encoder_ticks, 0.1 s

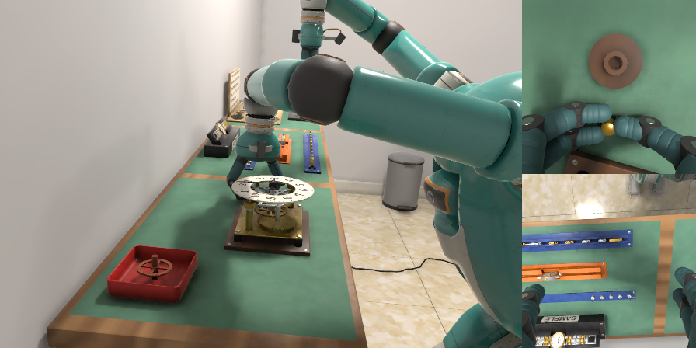R joints 150 98 -89 107 -61 110 134, 416 -338 212, 0 0 -100, 0 100 0, 126, tips 0 -75 146, 12 74 147, -12 74 147. L joints 129 33 -88 83 -77 82 -89, 516 -50 4, 3 0 -100, -97 -25 -3, 4, tips 0 13 129, 12 -6 130, -12 -11 131. Torso joints 360. Base. Camera 446 903 355, 6 -95 -30, -100 -8 5
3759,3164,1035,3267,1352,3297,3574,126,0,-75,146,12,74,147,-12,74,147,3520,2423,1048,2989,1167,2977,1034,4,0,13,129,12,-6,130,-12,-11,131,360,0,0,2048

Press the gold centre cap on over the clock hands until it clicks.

3759,3164,1035,3267,1352,3297,3574,126,0,-75,146,12,74,147,-12,74,147,3539,2432,1061,2987,1183,2999,1039,0,0,10,128,12,-6,130,-12,-7,129,360,0,0,2048
